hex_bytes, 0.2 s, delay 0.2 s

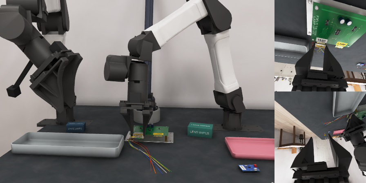R -169 151 599, 66 74 -14, 19 2 98, 50. L 0 274 755, -4 97 -25, 99 1 -14, 31. Camera 310, 0 20 98, 100 1 0

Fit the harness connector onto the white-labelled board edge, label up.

8008008008008008005437FB7FE7F58087FB7FE627
